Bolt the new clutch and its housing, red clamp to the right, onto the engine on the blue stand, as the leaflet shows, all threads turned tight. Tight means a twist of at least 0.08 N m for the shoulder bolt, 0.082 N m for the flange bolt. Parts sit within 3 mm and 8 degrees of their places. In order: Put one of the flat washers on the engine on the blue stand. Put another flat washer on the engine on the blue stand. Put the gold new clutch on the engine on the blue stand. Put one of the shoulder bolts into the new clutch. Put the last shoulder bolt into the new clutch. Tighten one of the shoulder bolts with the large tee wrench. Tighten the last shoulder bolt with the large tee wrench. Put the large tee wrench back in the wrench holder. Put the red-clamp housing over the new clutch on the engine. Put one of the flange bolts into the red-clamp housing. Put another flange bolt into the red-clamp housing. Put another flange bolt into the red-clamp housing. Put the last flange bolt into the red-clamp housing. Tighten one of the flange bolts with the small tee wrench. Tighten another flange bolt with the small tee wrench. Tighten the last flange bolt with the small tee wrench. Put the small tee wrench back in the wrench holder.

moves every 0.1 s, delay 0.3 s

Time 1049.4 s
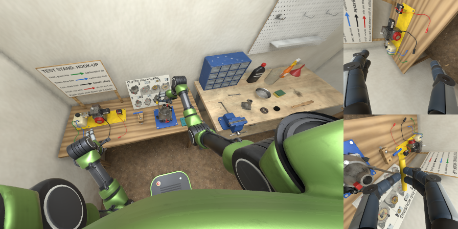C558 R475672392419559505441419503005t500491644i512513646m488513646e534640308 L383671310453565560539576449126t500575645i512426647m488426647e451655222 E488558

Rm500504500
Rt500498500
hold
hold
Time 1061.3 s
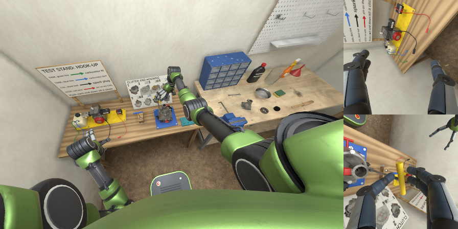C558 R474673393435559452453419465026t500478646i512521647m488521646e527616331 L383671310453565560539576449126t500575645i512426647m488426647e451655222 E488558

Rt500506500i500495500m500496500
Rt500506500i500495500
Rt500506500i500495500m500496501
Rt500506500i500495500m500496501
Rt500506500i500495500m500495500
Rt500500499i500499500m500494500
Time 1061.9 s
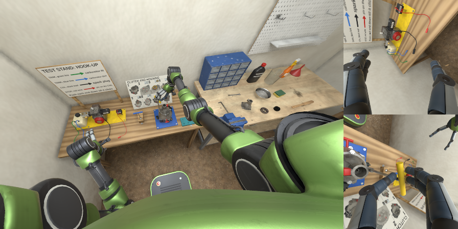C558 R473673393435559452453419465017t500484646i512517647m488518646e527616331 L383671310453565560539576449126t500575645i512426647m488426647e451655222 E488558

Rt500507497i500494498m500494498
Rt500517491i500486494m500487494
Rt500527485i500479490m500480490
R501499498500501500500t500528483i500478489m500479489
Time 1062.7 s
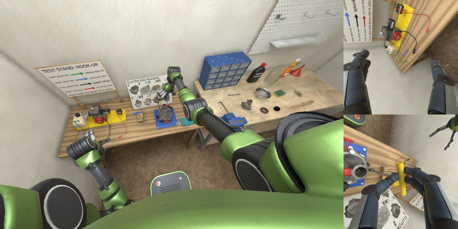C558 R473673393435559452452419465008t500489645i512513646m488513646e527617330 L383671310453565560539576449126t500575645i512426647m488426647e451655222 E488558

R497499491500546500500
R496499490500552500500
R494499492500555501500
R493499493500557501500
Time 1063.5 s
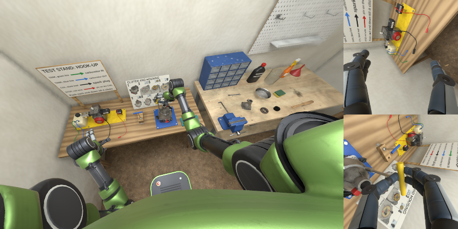C558 R470673391422559521443419515008t500489645i512513646m488513646e533643302 L383671310453565560539576449126t500575645i512426647m488426647e451655222 E488558

R492499501500558501500
R492499503500559501500
R493499504500559500500
R494499505500559500500
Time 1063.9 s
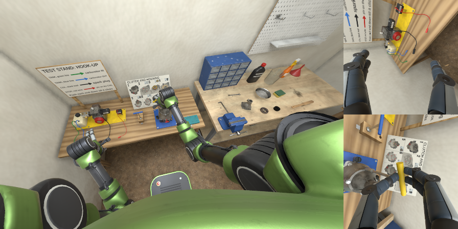C558 R468673391453559565465419548008t500489645i512513646m488513646e530648291 L383671310453565560539576449126t500575645i512426647m488426647e451655222 E488558

R495499506500558500500
R497499506500557500500
R498498506500553500500
R500498505500547500500
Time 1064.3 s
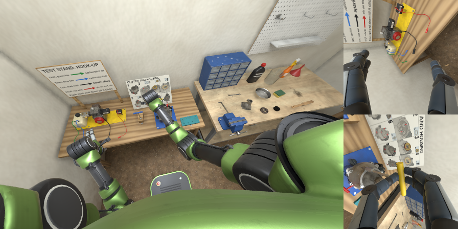C558 R466673394505559580504419559008t500489645i512513646m488514646e519643294 L383671311453565560539576449126t500575645i512426647m488426647e451655223 E488558

R502498504501537501500
R502498502501526501500
R502498500500514501500
R502498499500506501500
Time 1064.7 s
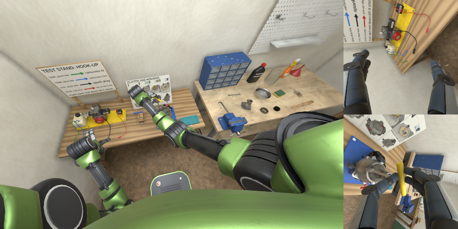C558 R467673396556559559540419543008t500489645i512513646m488514646e501624309 L383671310453565560539576449126t500575645i512426647m488426647e452655222 E488558

hold
hold
R502498499500500500500
hold
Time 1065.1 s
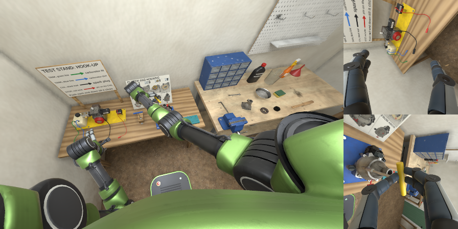C558 R467673396565559548547419535008t500489645i512513646m488513646e498618312 L383671310453565560539576449126t500575645i512426647m488426647e452655222 E488558

Rt500513494i500489495m500489495
Rt500499500i500499500m500499500
Rt500499500i500501500m500501500
Rt500498500i500503500m500503500
Rt500498500i500504500m500504500
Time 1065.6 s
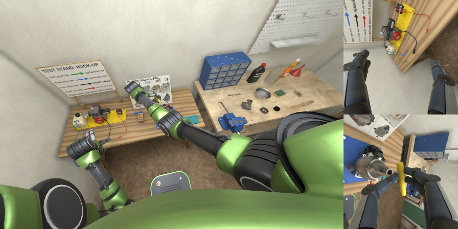C558 R467673396565559548547419535009t500487645i512513646m488514647e498618312 L383671310453565560539576449126t500575645i512426647m488426647e452655222 E488558

Rt500493500i500507500m500507500
Ri500505500m500505500
Rm500503500
Rt500497500
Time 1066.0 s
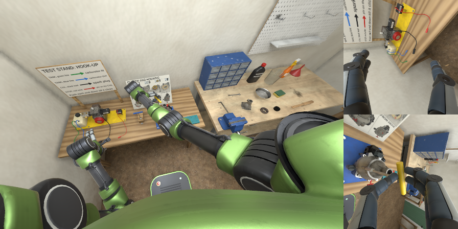C558 R467673396565559548547419535015t500485645i512517647m488517647e498618312 L383671310453565560539576449126t500575645i512426647m488426647e451655222 E488558

hold
R500498498
R497496496
R494492494
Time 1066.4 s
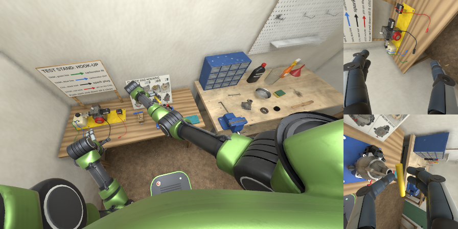C558 R467673396565559548547419535025t500478645i512521647m488521647e498618312 L383671310453565560539576449126t500575645i512426647m488426647e451655222 E488558

R493488493500499501500
R494481493500497501500
R497473494500495500500
R500470495500490500500
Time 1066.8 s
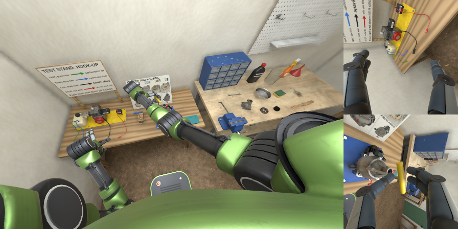C558 R465671395565559548547419535026t500478645i512521647m488521647e498618312 L383671310453565560539576449126t500575645i512426647m488426647e451655222 E488558

R503472494500483500500
R505480492500472500500
R508489489500459499500
R511496488501448499500
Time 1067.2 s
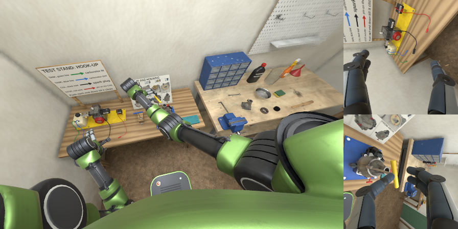C558 R464663394560559553545420539026t500478645i512521647m488521647e498621310 L383671310453565560539576449126t500575645i512426647m488426647e452655222 E488558

R514499487501441499500
R517499489501437500500
R518499491500435500500
R519499495500434500500
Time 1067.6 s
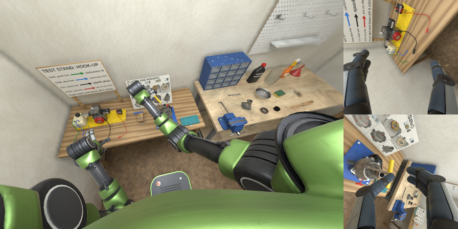C558 R465659391528559575521420555026t500478645i512521647m488521647e508634300 L384671310453565560539576449126t500575645i512426647m488426647e452655222 E488558

R518499498501433500500
R518500501501433500500
R517500504501433500500
R516499507501433500500
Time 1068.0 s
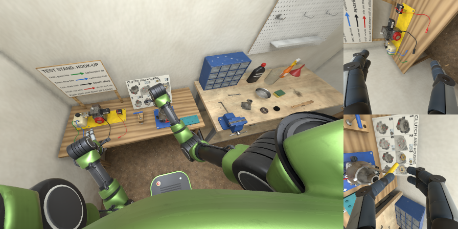C558 R469659389468560574477420555026t500478645i512521647m488521647e525646292 L383671311453565561539576449126t500575645i512426647m488426647e451655223 E488558

R514499510500433500500
R512498512500433500500
R509498514500434500500
R507501514500440500500
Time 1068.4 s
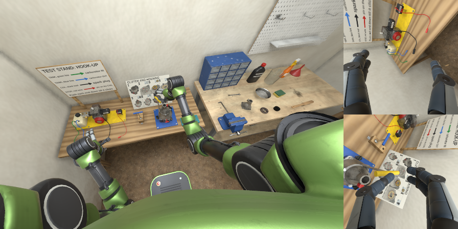C558 R473660390425559530445419522026t500478645i512521647m488521647e533645299 L383671311453565560539576449126t500575645i512426647m488426647e451655223 E488558

R504505511501450500500
R502511506501464500500
R501517502501478500500
R501521499500488500500
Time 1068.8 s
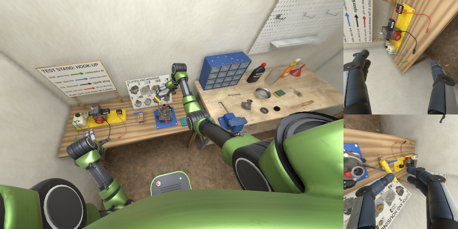C558 R476660394424559471445419480026t500478645i512521647m488521647e532629321 L383671310453565560539576449126t500575645i512426647m488426647e451655222 E488558

R500522498500493499500
R498520497501496499500
R495516495
R493512493
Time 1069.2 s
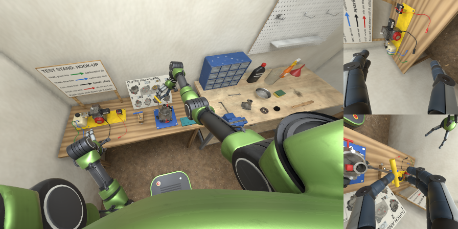C558 R476666395434558452453419466026t500478645i512521647m488521647e529615332 L383671310453565560539576449126t500575645i512426647m488426647e451655222 E488558

R493509493500500500500
R495505494
hold
hold
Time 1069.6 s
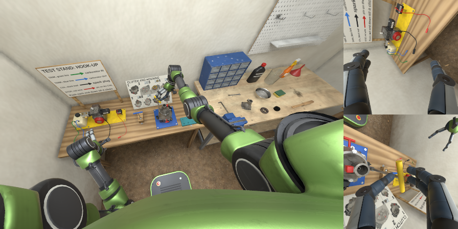C558 R474671394436559450453419464026t500478645i512521647m488521647e527614332 L383671310453565560539576449126t500575645i512426647m488426647e451655222 E488558

hold
R501500498
R501500498501499500500
hold
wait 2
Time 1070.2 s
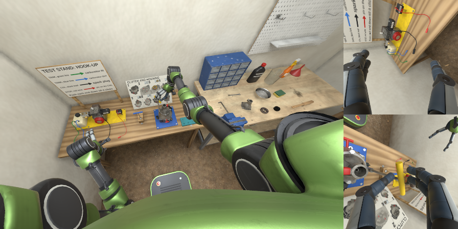C558 R473673393436559450454419464026t500478645i512521647m488521647e526614332 L383671310453565560539576449126t500575645i512426647m488426647e451655222 E488558

Rt500504500i500495500m500495500
hold
Rt500504500i500495500m500494500
Rt500504500i500495500m500494500
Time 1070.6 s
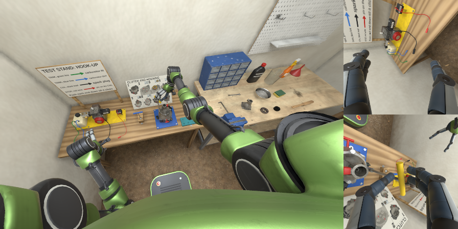C558 R473673393437559450454419463026t500478645i512521647m488521647e526614332 L383671310453565560539576449126t500575645i512426647m488426647e451655222 E488558

Rt500504500i500495500m500494500
Rt500504500i500495500m500494500
Rt500504500i500495500m500494500
Rt500504498i500496498m500495498
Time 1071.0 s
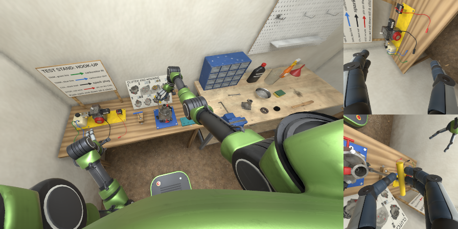C558 R473673393437559450454419463015t500483645i512515647m488514647e526614332 L383671310453565560539576449126t500575645i512426647m488426647e451655222 E488558

Rt500514493i500489495m500487494
R500500498t500524487i500481491m500480490
R500500497500505500500t500527485i500480490m500479489
R500499496500513500500t500526486m500479489
R500499494500524500500
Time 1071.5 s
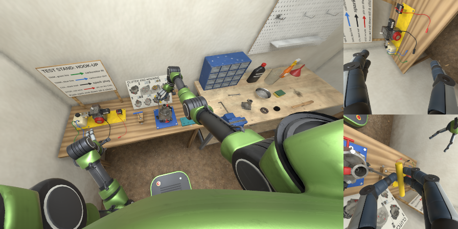C558 R473673393437559450454419463009t500485645i512511646m488511647e526614332 L383671310453565560539576449126t500575645i512426647m488426647e451655222 E488558

R499499492500534500500
R498500490500543500500t500525487
R496500490500550501500
R495500491499555501500
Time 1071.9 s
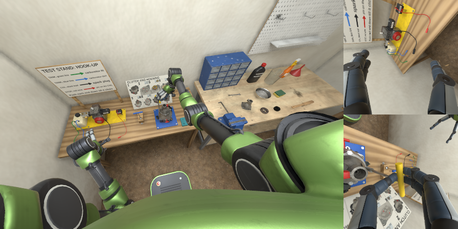C558 R473673392429559462448419472007t500486644i512511646m488511646e528621327 L383671310453565560539576449126t500575645i512426647m488426647e451655222 E488558

R494499492499557501500
R493499494499558501500
R491499495500558500500
R491499497500558500500
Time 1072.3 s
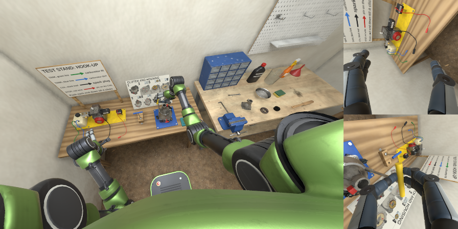C558 R471673391420559508441419505007t500486644i512511646m488511646e532639309 L383671310453565560539576449126t500575645i512426647m488426647e451655222 E488558

R491499498500558500500
R492499500500558501500
R492499502500559501500
R492499503500559501500
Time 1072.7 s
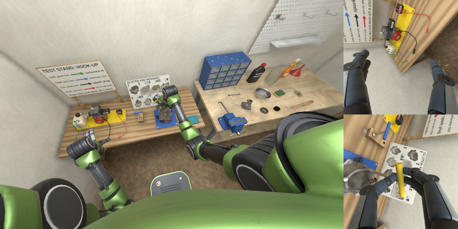C558 R468673391442559556457419541007t500486644i512511646m488511646e532647294 L383671310453565560539576449126t500575645i512426647m488426647e451655222 E488558

R493499504500559500500
R494499505500558500500
R496499506500558500500
R497499506500555500500
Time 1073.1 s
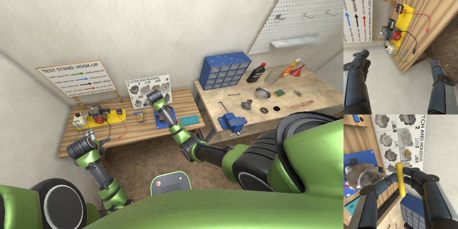C558 R466673393498559581498419559007t500486644i512511646m488511646e521644293 L383671311453565560539576449126t500575645i512426647m488426647e451655223 E488558

R499499506500551500500
R501499505500542501500
R502498503500532501500
R502498501500520501500
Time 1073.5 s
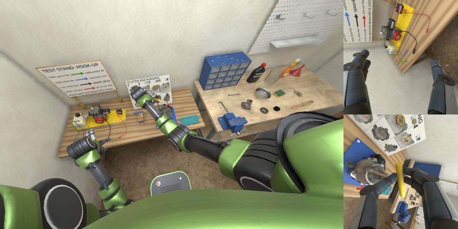C558 R466673395543559569530419550007t500486644i512511646m488511646e509635301 L383671311453565560539576449126t500575645i512426647m488426647e451655222 E488558

hold
R502498499500504501500
hold
hold
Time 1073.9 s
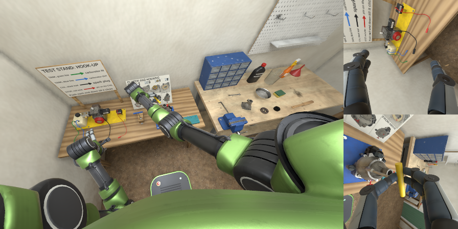C558 R467673396564558550546419536007t500486644i512511646m488511646e499620311 L383671310453565560539576449126t500575645i512426647m488426647e452655222 E488558

hold
hold
hold
hold
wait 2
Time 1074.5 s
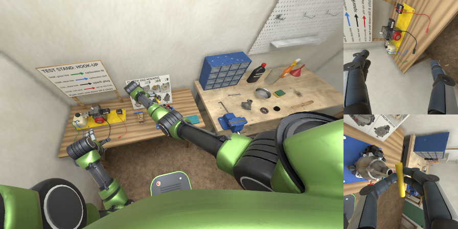C558 R467673396565559548547419535007t500486644i512511646m488511646e498618312 L383671310453565560539576449126t500575645i512426647m488426647e451655222 E488558

R502498500
R503498500499500501500
R503498501499500502500
R503498500499500503500
R503499500
R503499499t500519491i500485493m500483492
Rt500507498i500495498m500494498
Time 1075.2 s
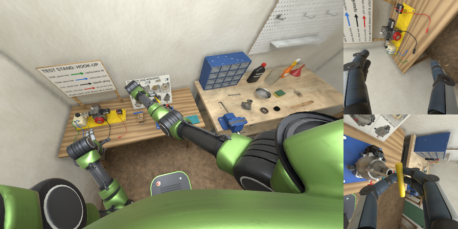C558 R467673397564560548548420536007t500486644i512511646m488511646e498618313 L383671310453565560539576449126t500575645i512426647m488426647e451655222 E488558

Rt500499500i500501500m500501500
Rt500498500i500502500m500502500
Rt500497500i500503500m500503500
Rt500497500i500504500m500504500
Rt500493500i500507500m500508500
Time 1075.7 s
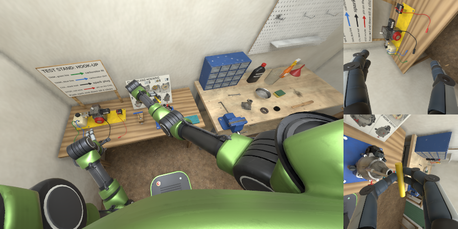C558 R468673397563561548549421536011t500484645i512512646m488512647e499619313 L383671310453565560539576449126t500575645i512426647m488426647e451655222 E488558

Rt500495500
Rt500498501i500505501
hold
R501499499i500502500
R499496497
